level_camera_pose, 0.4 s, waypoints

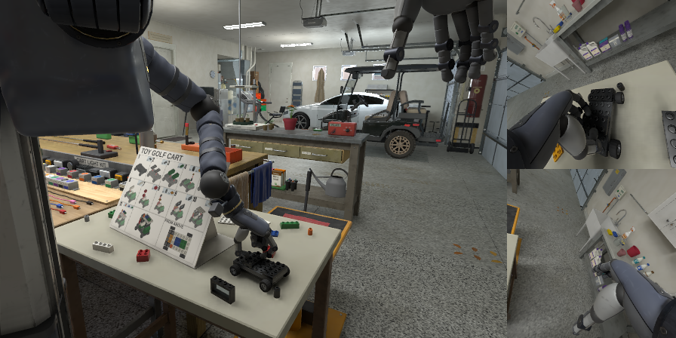R 218 -29 400, 0 100 0, 92 0 40, 96, tips 15 -12 123, 21 106 124, 4 106 125, -13 107 122, -28 104 102. L 8 418 686, -1 100 0, -100 -1 3, 15, tips 17 -26 107, 18 -67 108, 7 -45 63, -10 -43 57, -22 -42 51. Base. Camera 458, 0 25 97, 100 -1 0
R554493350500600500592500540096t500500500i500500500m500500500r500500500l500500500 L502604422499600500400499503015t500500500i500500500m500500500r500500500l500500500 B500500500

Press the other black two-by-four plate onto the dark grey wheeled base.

L502607421500600500400500503001t501490497i501509496m500500501
